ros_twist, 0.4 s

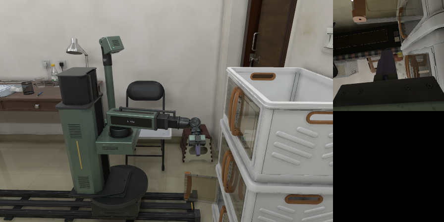R 545 -219 643, 6 -75 -66, 100 7 0, 0. Base. Camera 406 -1309 1344, -4 93 -38, 100 4 0

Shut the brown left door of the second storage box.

twist: {linear: {x: 0.000, y: 0.000, z: -0.099}, angular: {x: 0.00, y: 0.00, z: 0.00}}
gripper: {position: 0.000}
cmd_vel: {linear: {x: 0.000, y: 0.000}, angular: {z: 0.000}}
